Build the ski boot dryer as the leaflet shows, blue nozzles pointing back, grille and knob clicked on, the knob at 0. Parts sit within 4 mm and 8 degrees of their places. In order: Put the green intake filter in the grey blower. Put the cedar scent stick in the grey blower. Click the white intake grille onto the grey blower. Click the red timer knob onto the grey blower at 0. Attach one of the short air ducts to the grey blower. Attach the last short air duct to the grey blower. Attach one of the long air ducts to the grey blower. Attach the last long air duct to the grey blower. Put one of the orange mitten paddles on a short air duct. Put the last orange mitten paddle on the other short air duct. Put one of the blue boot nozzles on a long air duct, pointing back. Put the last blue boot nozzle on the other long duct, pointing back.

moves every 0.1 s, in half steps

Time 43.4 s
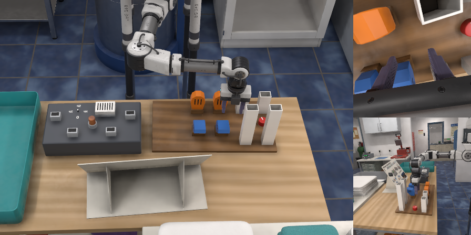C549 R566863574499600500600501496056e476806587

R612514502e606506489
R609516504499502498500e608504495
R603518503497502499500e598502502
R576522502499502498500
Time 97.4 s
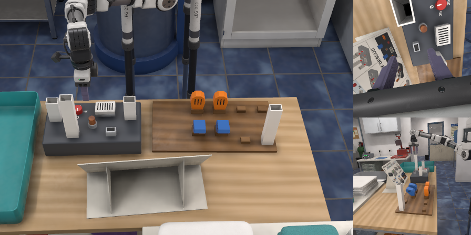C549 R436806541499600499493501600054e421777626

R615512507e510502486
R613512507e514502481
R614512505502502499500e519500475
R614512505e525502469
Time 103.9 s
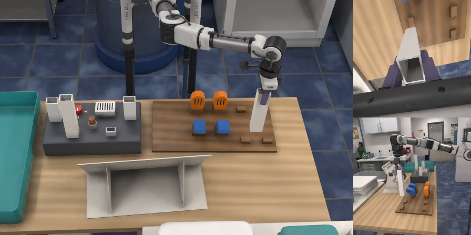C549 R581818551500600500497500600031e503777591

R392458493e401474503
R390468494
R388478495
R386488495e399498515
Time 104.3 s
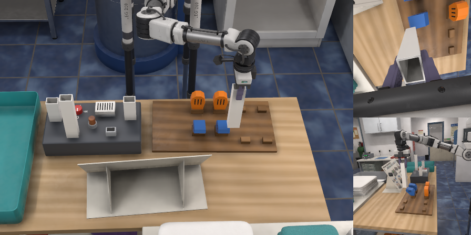C549 R558812550500600499496501600031e483773592

R385492493e402498520
R386492492e407494526
R387492493500498500500e411498528
R386492495e415502531
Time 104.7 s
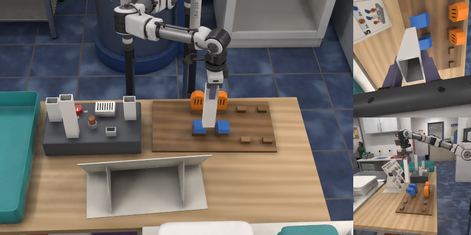C549 R535811548501600499495501600031e463773596

R385492493e420504534
R385494493e425506536
R387494493e431506537
R386494495e433504540
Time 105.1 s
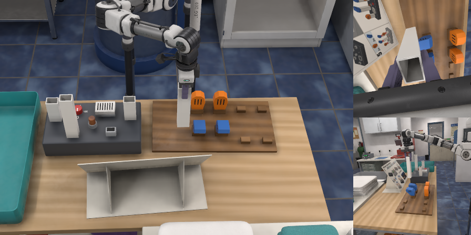C549 R512809547500600499495501600031e447774604

R386492495e438504541
R385492493500498500500e441504544
R385492493e447506543
R385494493e451506542
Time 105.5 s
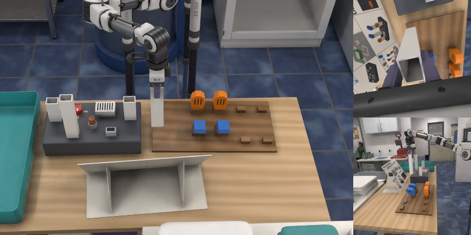C549 R488808545501600499494501600031e435775612

R387494493e458506538
R387492493e462506537
R386492495e467504534
R386494495e472500533
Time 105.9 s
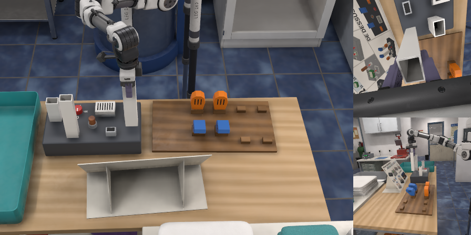C549 R465807544501600499494501600031e427776620

R393498495501498502500e478482536
R420504496e486482529
R451508499e491492516
R477512498500500500500e494502506
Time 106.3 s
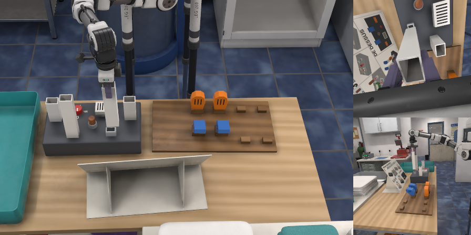C549 R451808543500600500493500600031e423774625

R487514499e493508504
R493518500e494510502
R496518501
R497512499
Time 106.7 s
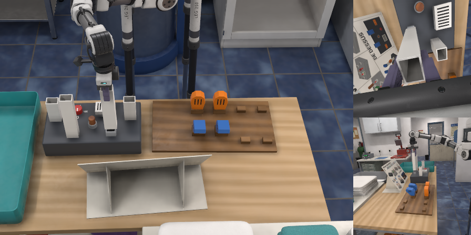C549 R449811543500600500493500600031e422776626

hold
R500500500
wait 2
R500502500
R500506500
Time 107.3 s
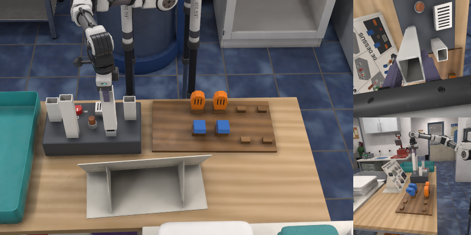C549 R449812543500600500493500600031e422776626

R500510500
R500510500
R500510500
R500510500498500501500
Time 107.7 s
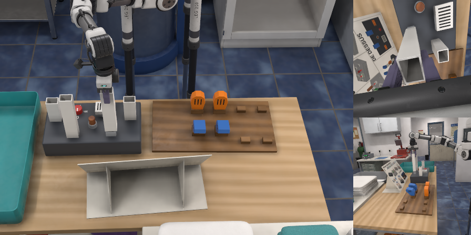C549 R449814543501600500493500600031e421778626

R500510500
R498510501
R499512503
R500512500
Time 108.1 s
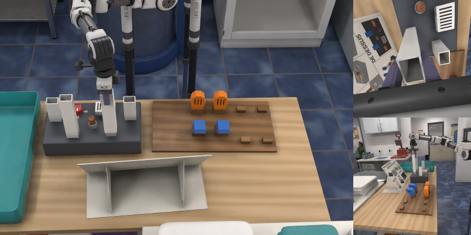C549 R449816543500600499493501600031e420779627

R502510499
R502510499
R500510500
R500510500
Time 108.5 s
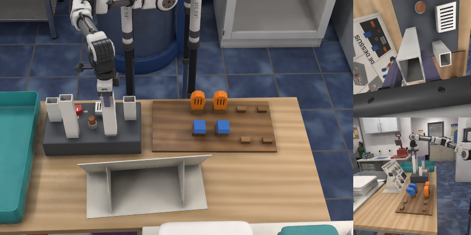C549 R449818543500600499493501600031e420780626

R500510500
R500510500
R500510500e498500504
R500510500e499498503
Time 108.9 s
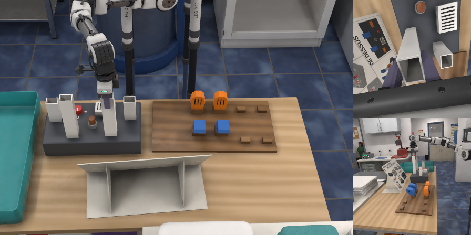C549 R449821543500600499493501600031e420781627

R500510500
R500510500
R500508500
hold
R500506500
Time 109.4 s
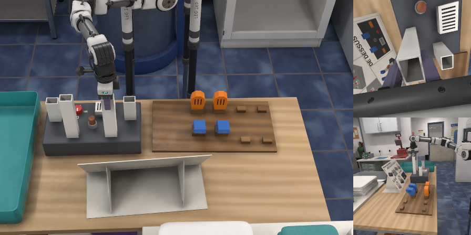C549 R449822543500600499493501600031e419781627

hold
hold
R500500500
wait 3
R500500500500500500516
hold
hold
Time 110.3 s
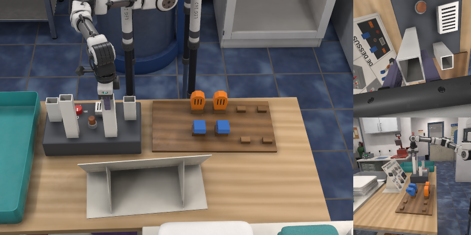C549 R449822543500600499493501600032e419781627

hold
hold
hold
hold
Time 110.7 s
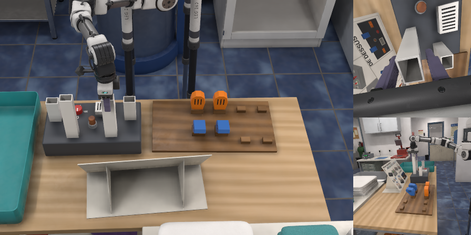C549 R449822543500600499493501600047e419781627

hold
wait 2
R500480500
R500458500
R503432501
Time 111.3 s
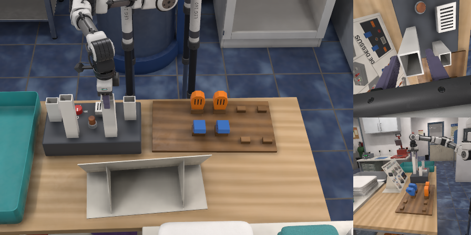C549 R449816543500600499493501600047e420780627

R506422501e518458495
R507440503
R508466504500500500507
R512488507
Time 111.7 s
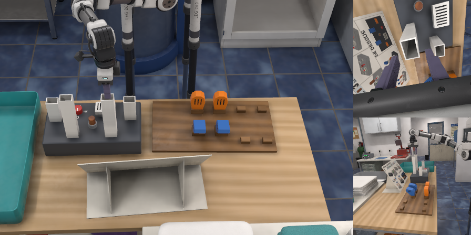C549 R451806544500600499493501600047e423774626

R519498511
R544514526
R570528540e489506512
R585540549502502499500e491506511
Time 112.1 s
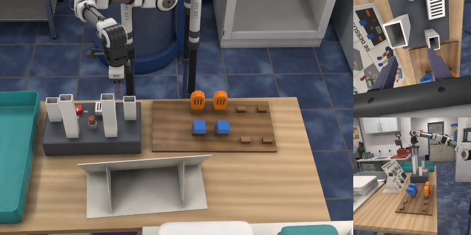C549 R461809550500600499493501600054e421774628

R590546553e493508507
R592550551e496512501
R592550551e498512494
R590550553e502512489
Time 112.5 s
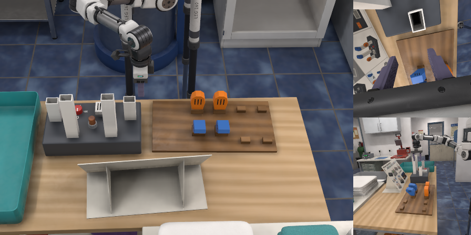C549 R479819560500600500494500600054e421776628

R590550553e508510483
R592550551500502500500e513510477
R592548551e517508472
R592548551e521510467
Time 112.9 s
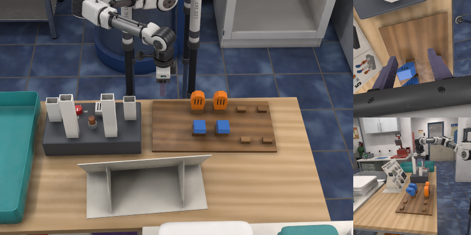C549 R498830571499600499495501600054e423778624

R590550553501500497500e529504464
R592550551
R589548551
R589548551
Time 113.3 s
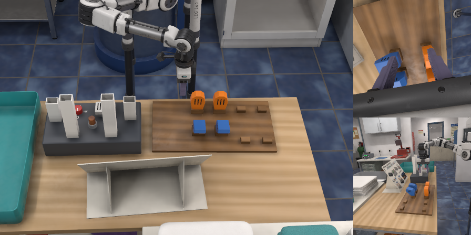C549 R516840582500600499495500600054e430779615

R584548550502502499500e553506450
R570544540
R549536527
R531530518
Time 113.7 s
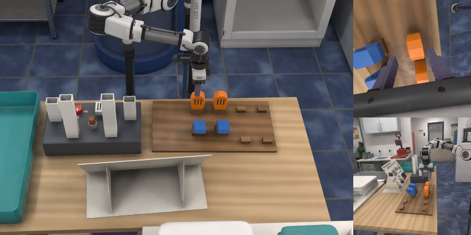C549 R529848589500600500496500600054e439781606

R517522511
R508514504
hold
hold
hold
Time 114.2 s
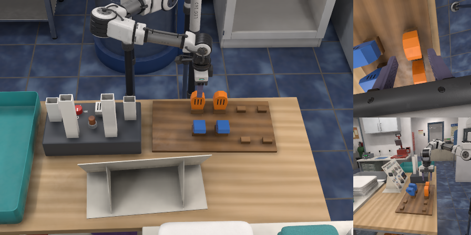C549 R530851590500600500496500600054e441783605

R498512501
R499526503
R499542503e504512495
R499548503
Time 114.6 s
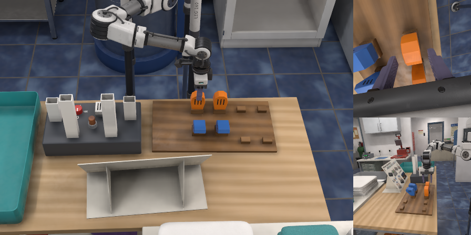C549 R530857590500600500496500600054e441785604

R498548501
R500542500
R500532500
R500522500
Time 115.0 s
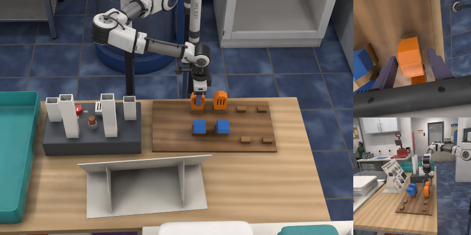C549 R530865591500600500496500600054e442789603

R500510500
hold
hold
R500500500498500501460
R500500500498500501460
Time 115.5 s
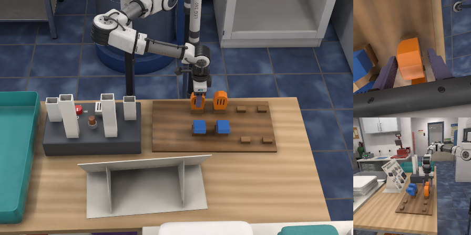C549 R530865591500600500496500600054e442789603

R500500500500500500460
R500500500500500500460
R500500500500500500462
hold
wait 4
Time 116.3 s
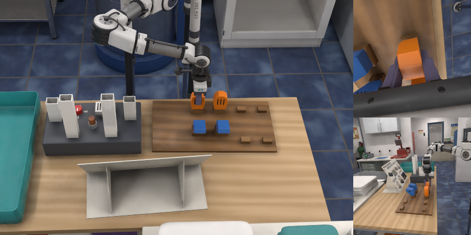C549 R530865591500600500496500600031e442789602

R500478500
R499452498
R496428498e494460513
R489420498e489456519
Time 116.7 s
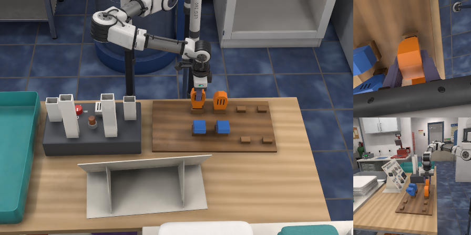C549 R530857590500600500496500600031e441785604

R472428494e474464529
R452442489e459478539
R426450482e443484555
R408448477e433488569
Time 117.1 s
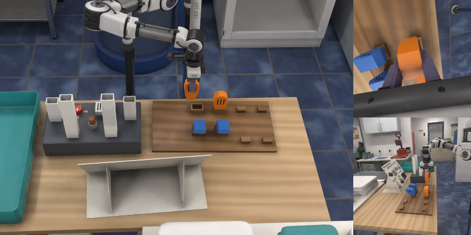C549 R521844588500600500496500600031e433779612

R398446477e433490576
R395446476e440492576
R395448476e447498572
R395448476e455498569
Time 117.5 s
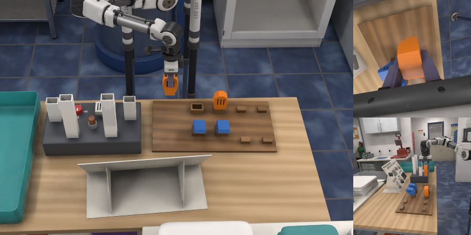C549 R500833583500600500496500600031e420778627

R396448478e462496566
R395448476e469494562
R395448476501498502500e473498554
R397448475e479496548
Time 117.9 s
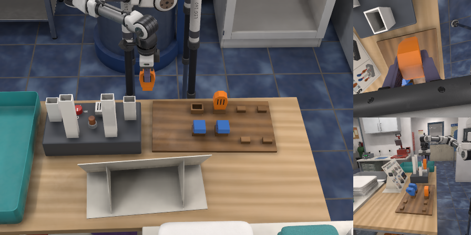C549 R479823579500600500495500600031e413778640

R394458475e481500544
R390468475e483504540
R387480475e485510534
R385490476e490492536
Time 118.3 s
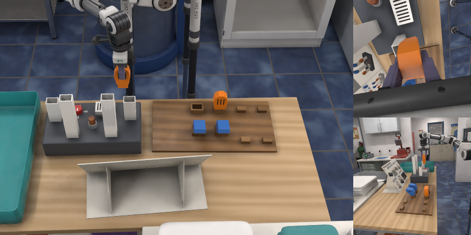C549 R456815573500600500495500600031e410779648

R384496474500498500500e495482532
R384496474e497486524
R384496474e498498511
R384494474e498506501
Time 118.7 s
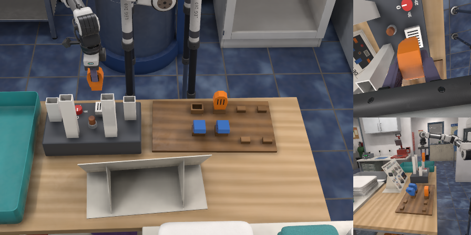C549 R433814568501600500494500600031e409777653

R384496474e500508493
R386496473e503504486
R385496471e506504477
R390498472499498503500e508506473
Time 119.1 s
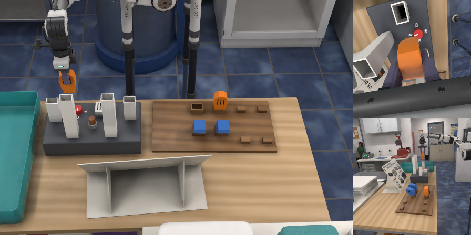C549 R409813562501600500494500600031e409778650

R416504479e508506476
R448510487
R473514492
R487516494
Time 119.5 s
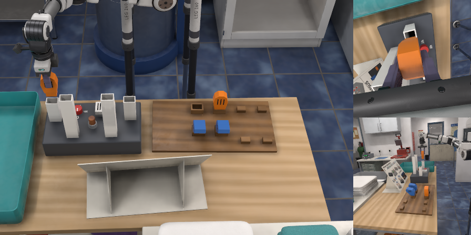C549 R396815559500600500493500600031e410779646

R493520497
R494520499
R497514499
hold
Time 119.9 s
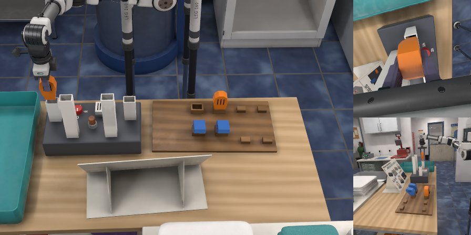C549 R395818559500600500493500600031e410782646

hold
hold
R500502500
R502506499
R502510499
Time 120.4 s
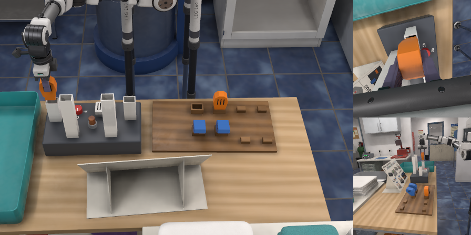C549 R395819559500600499493501600031e409782646

R502510499499500498500
R501510502
R501510502
R501510502
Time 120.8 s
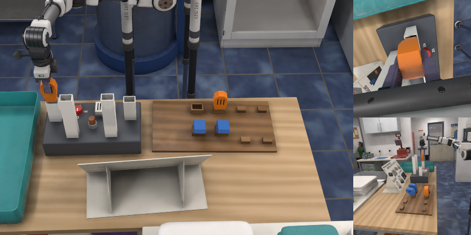C549 R396821559501600499493501600031e409783647

R500512500
R500512500
R500510500
R500510500
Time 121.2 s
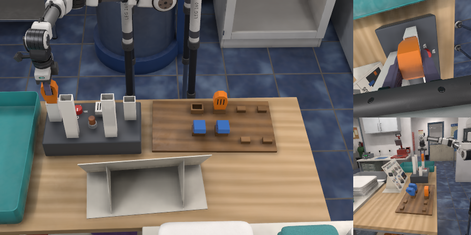C549 R396823559501600499493501600031e408785647

R500510500
R500512500
R500512500e499498503
R500510500
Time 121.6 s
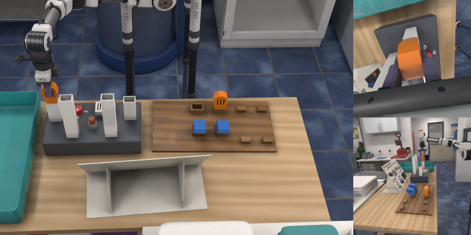C549 R396826559501600499493501600031e408786647

R500508500
R500510500
R500512500
R500510500
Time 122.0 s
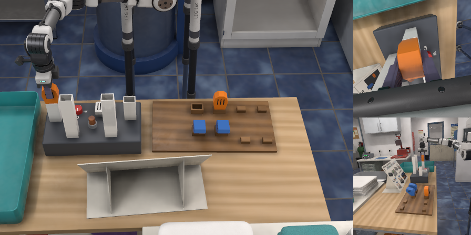C549 R396828559501600499493501600031e408786647

hold
hold
R499500498500500500500
hold
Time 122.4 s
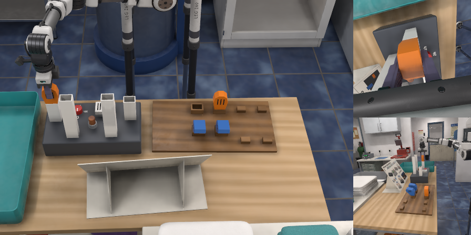C549 R396828559500600499493501600031e408786647

hold
hold
R500502500500500500517
hold
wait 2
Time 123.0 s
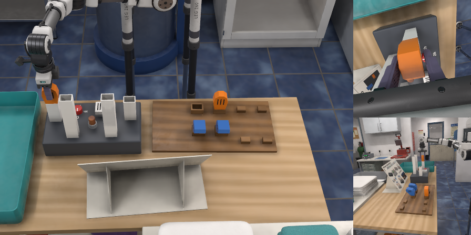C549 R396828559500600500493501600047e408786647

R500500500
hold
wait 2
R500478500
R502456499
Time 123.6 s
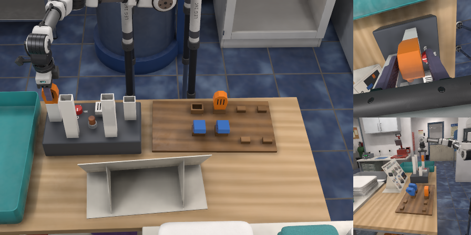C549 R396827559501600499493501600048e408786647

R502428499
R504420499e515460490
R508436502e513462494
R514464503500500500506
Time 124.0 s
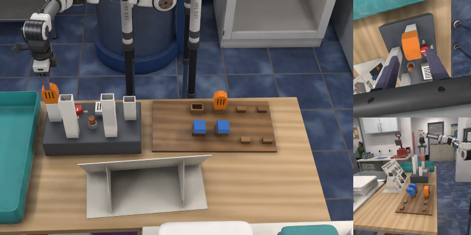C549 R397813559500600499493501600048e411779645

R519486504
R531494506
R561506512
R593518517e490504531
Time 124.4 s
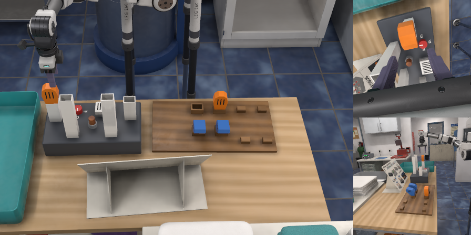C549 R404811560500600499493501600054e410778648

R610526520e490504528
R614526523e493504522
R613526521e494506513
R613528521e498504504
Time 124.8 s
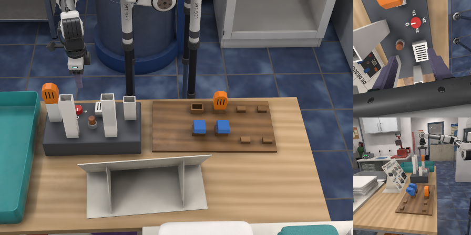C549 R426816565500600499493501600054e408779652

R613528521499502498500e499506496
R614528523e502504489
R615526521e505500482
R614528523e509498474
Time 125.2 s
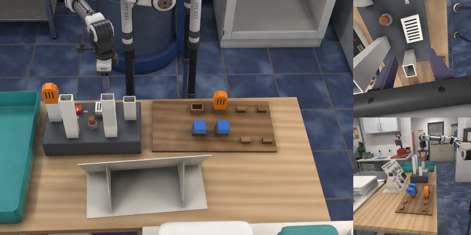C549 R449822570500600499494501600054e409779650

R613528521e512498468
R613528521e517496460
R613526521e519494453
R611526522e523494448
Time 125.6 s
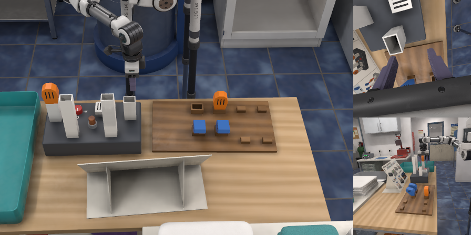C549 R471828574500600499494501600054e412778643

R611526522e529494442
R613528521502502499500e535492438
R613526521e542492433
R611526522e549494429
